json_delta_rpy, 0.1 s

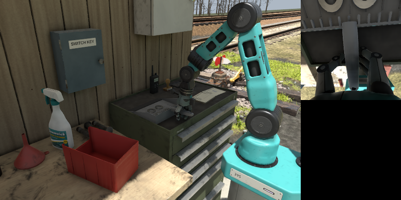R 82 -346 83, 4 -11 -99, -100 1 -4, 17, tips 0 -23 122, 19 9 118, 0 9 118, -19 9 118. Camera 870 215 585, -66 -64 -40, -70 72 0

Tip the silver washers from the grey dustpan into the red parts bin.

{"arm": {"grip": 0.02, "index": {"index_x": 0.0, "index_y": -4.0, "index_z": -2.9}, "middle": {"middle_x": 0.0, "middle_y": -4.0, "middle_z": -2.9}, "ring": {"ring_x": 0.0, "ring_y": -4.0, "ring_z": -2.9}}}
